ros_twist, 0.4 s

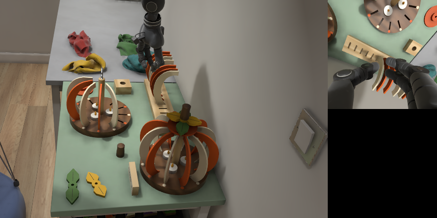R 824 -43 232, 10 17 -98, -46 88 11, 13, tips 0 -18 176, 15 17 178, -15 17 178. Base. Camera 580 -1170 830, 23 79 -57, 97 -19 13

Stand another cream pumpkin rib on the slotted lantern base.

twist: {linear: {x: 0.169, y: 0.085, z: -0.024}, angular: {x: 0.05, y: 0.03, z: -0.90}}
gripper: {position: 0.013}
thumb: {thumb_x: 0.000, thumb_y: 0.000, thumb_z: 0.000}
index: {index_x: 0.000, index_y: 0.000, index_z: 0.000}
middle: {middle_x: 0.000, middle_y: 0.000, middle_z: 0.000}
cmd_vel: {linear: {x: 0.000, y: 0.000}, angular: {z: 0.000}}
